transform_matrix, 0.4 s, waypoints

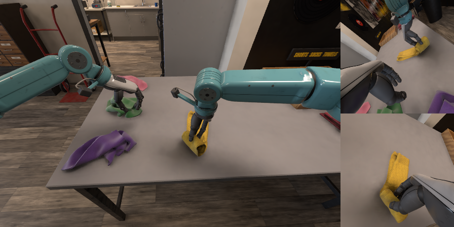R 487 -84 884, -36 30 -88, 68 -57 -47, 8, tips 15 34 125, 21 57 125, 4 58 126. L 572 147 953, 0 0 -100, -46 89 0, 26, tips 15 -26 124, 21 -67 125, 4 -67 125. Base. Head 0 43. Camera 188 0 1280, 73 0 -68, 0 -100 0
right matrix: 0.640 0.678 -0.361 0.487 0.768 -0.566 0.299 -0.084 -0.001 -0.469 -0.883 0.884; gripper: 0.008; thumb: 0.015 0.034 0.125; index: 0.021 0.057 0.125; middle: 0.004 0.058 0.126
left matrix: -0.889 -0.458 0.000 0.572 -0.458 0.889 0.000 0.147 0.000 0.001 -1.000 0.953; gripper: 0.026; thumb: 0.015 -0.026 0.124; index: 0.021 -0.067 0.125; middle: 0.004 -0.067 0.125
base: 0.000 0.000 0.000
head: 0.000 0.749

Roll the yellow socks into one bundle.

right matrix: 0.554 0.635 -0.538 0.499 0.832 -0.419 0.362 -0.090 0.005 -0.649 -0.761 0.879; gripper: 0.007; thumb: 0.015 0.035 0.124; index: 0.021 0.056 0.125; middle: 0.004 0.059 0.126
left matrix: -0.889 -0.458 0.000 0.572 -0.458 0.889 0.001 0.147 0.000 0.001 -1.000 0.953; thumb: 0.015 -0.027 0.124; index: 0.021 -0.068 0.125; middle: 0.004 -0.068 0.125
